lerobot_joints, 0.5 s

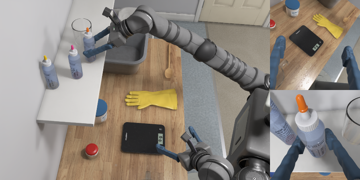R joints 116 -5 -60 29 -137 85 -13, 781 44 525, 75 34 -57, 41 -91 -1, 39. L joints 77 70 -14 134 -100 109 0, 353 221 398, 53 -57 -63, -65 -75 13, 124. Camera 368 724 1317, 18 -57 -80, -93 -36 5
{"right_j1.pos": 116.0, "right_j2.pos": -5.0, "right_j3.pos": -59.9, "right_j4.pos": 29.1, "right_j5.pos": -137.1, "right_j6.pos": 85.3, "right_j7.pos": -12.9, "right_grip.pos": 32, "left_j1.pos": 76.9, "left_j2.pos": 69.5, "left_j3.pos": -13.9, "left_j4.pos": 134.2, "left_j5.pos": -100.2, "left_j6.pos": 108.5, "left_j7.pos": 0.3, "left_grip.pos": 100}

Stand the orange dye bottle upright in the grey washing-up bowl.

{"right_j1.pos": 115.2, "right_j2.pos": 15.4, "right_j3.pos": -64.9, "right_j4.pos": 63.3, "right_j5.pos": -142.8, "right_j6.pos": 100.0, "right_j7.pos": 1.1, "right_grip.pos": 30, "left_j1.pos": 77.0, "left_j2.pos": 69.5, "left_j3.pos": -14.0, "left_j4.pos": 134.2, "left_j5.pos": -100.3, "left_j6.pos": 108.5, "left_j7.pos": 0.3, "left_grip.pos": 100}
